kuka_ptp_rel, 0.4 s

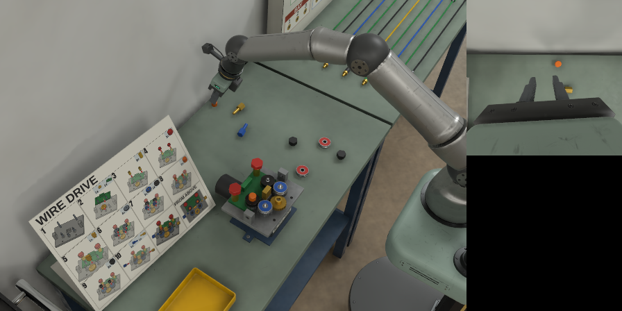R joints -7 49 -2 67 2 44 -1, 766 72 99, 35 3 -94, 9 -100 0, 34. Torso joints 482. Base. Camera 43 991 1249, 37 -51 -78, -82 -58 -1

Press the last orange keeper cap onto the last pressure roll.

PTP_REL {A1 1.85, A2 7.98, A3 -1.64, A4 -7.46, A5 0.58, A6 -3.40, A7 2.45}
